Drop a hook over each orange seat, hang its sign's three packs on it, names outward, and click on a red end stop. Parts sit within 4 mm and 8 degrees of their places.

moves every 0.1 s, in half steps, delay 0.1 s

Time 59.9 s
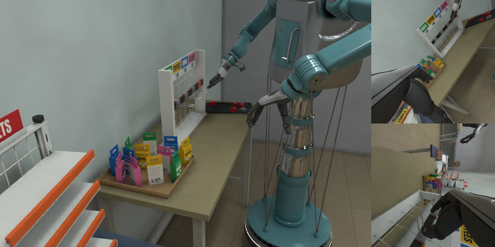C524 R528617629432570520480508402024t515519624i515574626m506543574e588566710 L564606475500600500582500443096t515512623i521394624m504394625e645523463

R533506515521472486500
R530508519519470486500
R530510521519470486500
R530514523519472486500
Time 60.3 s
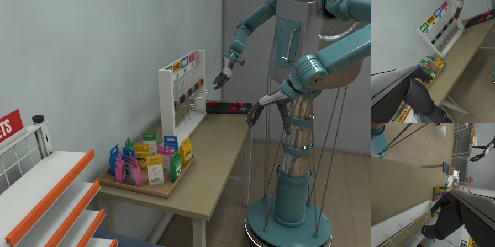C524 R535619633435574517503524403024t515519624i515574626m506543574e584558713 L564606475500600500582500443096t515512623i521394624m504394625e645524463

R530514525521472484500
R528514527521470484500
R528516529519470486500
R529516531519470486500
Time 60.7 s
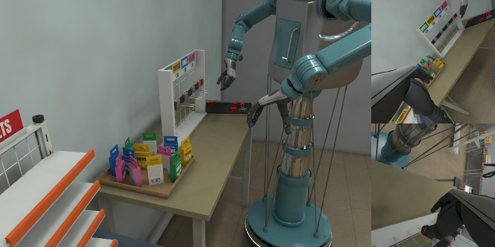C524 R542622638440579515527537411024t515519624i515574626m506543574e582552716 L564606475500600500582500443096t515512623i521394624m504394625e645523463

R529514531519470486500
R527514531521470484500
R527516531521472484500
R527514532519472486500
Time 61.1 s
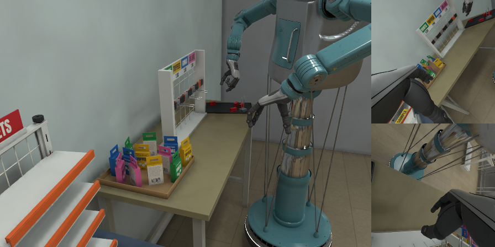C524 R548625644446583514549545426024t515519624i515574626m506543574e581548717 L564606475500600500582500443096t515512623i521394624m504394625e645523463

R527514534519470486500
R527514534521470486500
R527514532521472484500
R527512534519472484500e488494495
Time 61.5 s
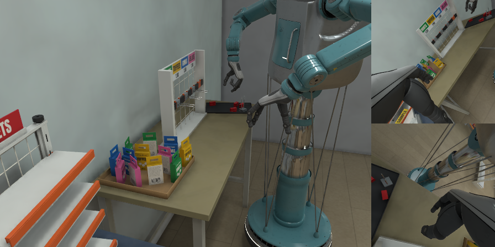C524 R555628652451586515568548445024t515519624i515574626m506543574e580547717 L564606475500600500582500443096t515512623i521394624m504394625e645523463

R527510534519470486500
R527510534521470486500
R529512535521472486500
R527512534519472486500
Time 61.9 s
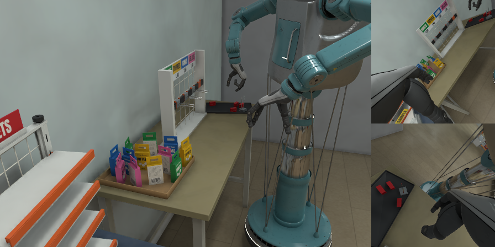C524 R561631659457589518583546469024t515519624i515574626m506543574e578547716 L564606475500600500582500443096t515512623i521394624m504394625e645523463

R527510536519470484500
R527510536519470484500
R527510536521470486500
R525510534521470486500
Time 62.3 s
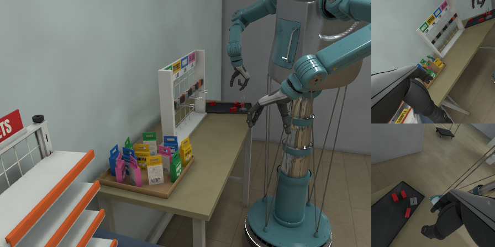C524 R567633667463590522592539494024t515519624i515574626m506543574e577548714 L564606475500600500582500443096t515512623i521394624m504394625e645523463

R525512534519472486500
R525512534519472486500
R525514534519470486500
R523514534519470484500
